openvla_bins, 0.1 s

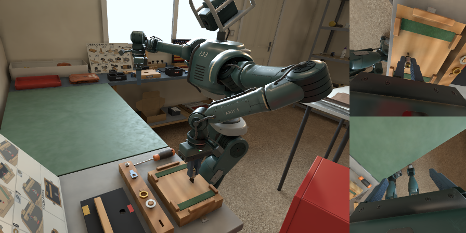R -191 -195 1131, -7 90 43, -19 -43 88, 110. L 64 195 758, -7 90 42, -85 16 -49, 16. Base. Camera 1376, 7 -90 -43

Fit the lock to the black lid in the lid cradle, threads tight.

128 128 128 128 128 128 255 128 131 129 128 128 128 0 128 128 128
